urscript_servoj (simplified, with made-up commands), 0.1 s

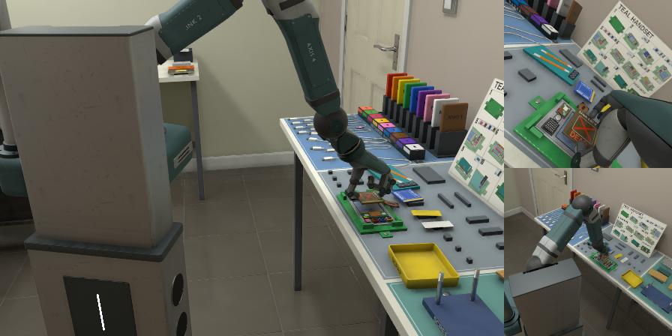R joints 67 47 114 -16 4, 283 -490 36, 4 3 -100, 33 -95 -2, 31, tips 16 15 110, 16 78 111, 7 45 63. Torso joints 678. Base. Camera -832 -452 573, 90 20 -38, 21 -98 -3
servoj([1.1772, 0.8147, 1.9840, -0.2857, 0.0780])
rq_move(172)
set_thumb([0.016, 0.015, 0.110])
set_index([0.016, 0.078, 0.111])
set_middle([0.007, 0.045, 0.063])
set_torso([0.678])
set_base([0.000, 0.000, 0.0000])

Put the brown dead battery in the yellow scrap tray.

servoj([1.1763, 0.8125, 1.9911, -0.2966, 0.0781])
rq_move(211)
set_thumb([0.017, 0.033, 0.106])
set_index([0.018, 0.061, 0.105])
set_middle([0.007, 0.044, 0.063])
set_base([0.000, 0.000, -0.0005])
